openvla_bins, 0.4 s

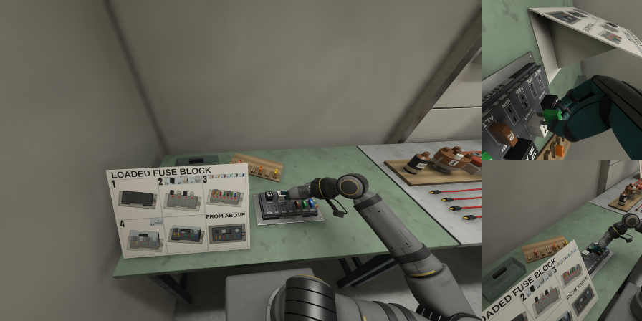R 183 132 603, -8 27 96, -100 2 -8, 4, tips 13 31 104, 18 48 105, 4 48 105. Base. Camera 596, 0 -76 -65

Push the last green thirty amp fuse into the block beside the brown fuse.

132 139 131 128 126 128 0 128 128 128 128 128 128 128 128 128 128 128 128
